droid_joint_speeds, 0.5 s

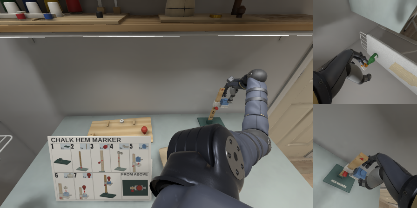R joints -42 44 102 69 -127 79 159, 8 -839 985, 4 1 -100, 49 -87 1, 44, tips 15 17 124, 24 76 125, 7 76 125, -10 40 65, -22 40 59. L joints 76 20 -69 99 23 -97 -25, 640 109 1128, 58 73 -37, -58 69 43, 38, tips 15 -20 125, 24 -73 125, 6 -73 125, -10 -40 66, -22 -39 59. Torso joints 733. Base. Head -63 39. Camera 90 -77 1456, 35 -69 -63, -89 -46 0

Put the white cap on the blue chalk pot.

[-0.16, -0.22, 0.32, 0.44, 0.38, 0.43, -0.43, 0.54, 0.000, 0.000, 0.000, 0.000, 0.000, 0.000, 0.000, 0.000, 0.000, 0.000, 0.000, 0.000, 0.002, -0.002, 0.002, 0.00, -0.01, 0.00, -0.01, 0.00, 0.01, 0.00, 0.60, 0.000, 0.000, 0.000, 0.000, 0.000, 0.000, 0.000, 0.000, 0.000, 0.000, 0.000, 0.000, 0.000, 0.000, 0.000, 0.001, 0.000, 0.000, 0.000, 0.00, 0.00]
